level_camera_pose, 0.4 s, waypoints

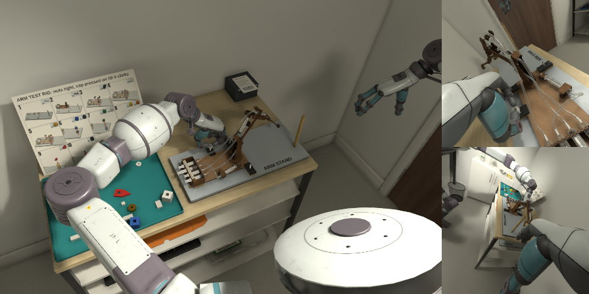R 605 793 903, -1 100 0, -100 -1 -1, 119, tips 21 -14 152, 30 130 154, 6 130 155. L -5 960 865, -4 100 -2, -90 -5 -44, 4, tips 24 -40 134, 27 -72 136, 9 -56 79. Base. Camera 1015, 3 75 67, 100 -4 0
R651698476499600500400499499119t500500500i500500500m500500500 L499740466496600498410495456004t500500500i500500500m500500500 B500500500

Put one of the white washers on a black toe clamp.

L499744466496600498410495456000t501490496i501509496
